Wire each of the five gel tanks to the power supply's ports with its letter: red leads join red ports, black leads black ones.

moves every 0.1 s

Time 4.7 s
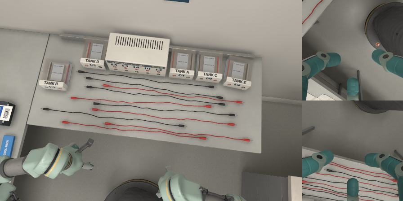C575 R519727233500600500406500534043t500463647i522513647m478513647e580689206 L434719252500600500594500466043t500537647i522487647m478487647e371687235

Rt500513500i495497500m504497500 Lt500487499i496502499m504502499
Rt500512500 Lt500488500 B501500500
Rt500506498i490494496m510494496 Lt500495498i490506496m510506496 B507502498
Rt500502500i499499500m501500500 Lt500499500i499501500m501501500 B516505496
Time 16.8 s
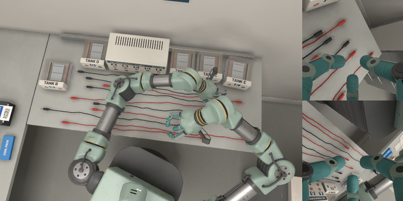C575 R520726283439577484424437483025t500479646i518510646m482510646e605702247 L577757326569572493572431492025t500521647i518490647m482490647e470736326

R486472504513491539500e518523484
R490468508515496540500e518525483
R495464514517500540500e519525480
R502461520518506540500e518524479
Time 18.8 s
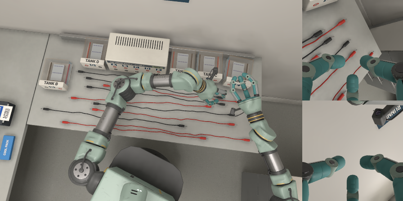C575 R593724336474500597454412488025t500479646i518510646m482510646e625731210 L577757326569572493572431492025t500521647i518490647m482490647e469736326

R555555506471518478500e498503510
R543551501469511478500e497503514
R531548495468503479500e497499515
R520546488468496480500e497499515
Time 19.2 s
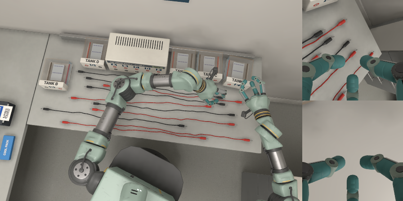C575 R609742337493533594435427521025t500479646i518510646m482510646e624732213 L577757326569572493572431492025t500521647i518490647m482490647e469736326

R511542483468489482500e496501517
R502538479470483483500e496501517
R494534475472478486500e496501517
R488529472474474488500e496501515
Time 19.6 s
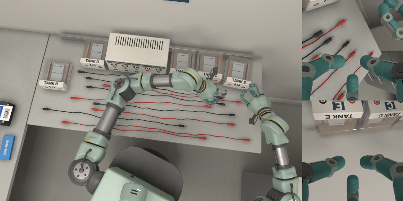C575 R613755332491562578420449531025t500479646i518510646m482510646e623732216 L577757326569572493572431492025t500521647i518490647m482490647e469736326

R483522470477470490500e496501515
R480516469481467492500e496501516
R478511469484464494500e496500514
R477505470488463496500e496500514
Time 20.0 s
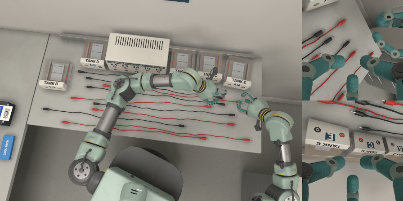C575 R608762323478577560409461517025t500479646i518510646m482510646e623732219 L577757326569572492572431492025t500521647i518490647m482490647e469736326

R477502470491462498500e496500513
R478498471494462499500e496500513
R480495472497463500500e496502513
R481493474499464501500
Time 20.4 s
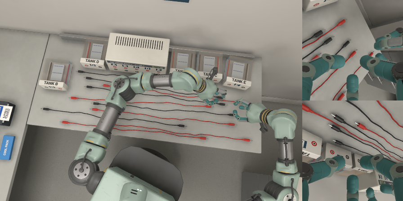C575 R601763313459583538409464480025t500479646i518510646m482510646e622732222 L577757326569572493572431492025t500521647i518490647m482490647e469736326

R483492476501465501500
R486491478503467502500
R488490480504469502500
R489490482505472503500
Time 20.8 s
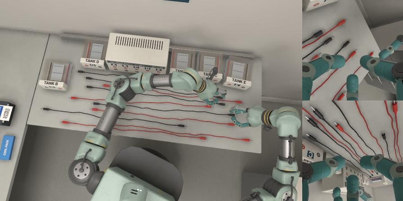C575 R597761306448582524420464452025t500479646i518510646m482510646e621732224 L577757326569572492572431492025t500521647i518490647m482490647e469736326

R490490485506474503500
R492491487506477503500
R494492488506480503500
R495493490506483502500
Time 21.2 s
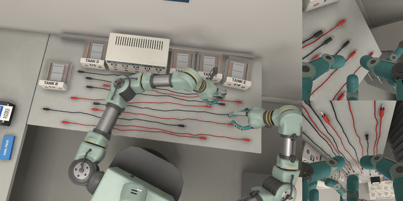C575 R594759301440579513439465429025t500479646i518510646m482510646e620732226 L577757326569572493572431492025t500521647i518490647m482490647e469736326

R496494491505486502500
R496495493504489501500
R497496495503492501500
hold
